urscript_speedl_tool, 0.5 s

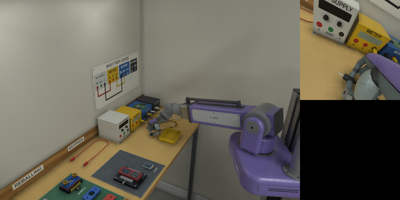R 18 832 1302, -8 98 -17, -72 6 69, 0, tips 18 36 104, 19 57 104, 7 31 73, -8 28 66, -17 30 57. Base. Camera 845, 0 41 91, 100 0 0

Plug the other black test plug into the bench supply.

speedl(in_tool([0.063, 0.038, -0.032, -0.24, 0.09, 0.93]), a=5)
rq_move(255)
set_thumb([0.000, 0.000, 0.000])
set_index([0.000, 0.000, 0.000])
set_middle([0.000, 0.003, -0.006])
set_ring([0.000, 0.003, -0.004])
set_little([0.000, 0.000, 0.000])
set_base([0.000, 0.000, 0.000])
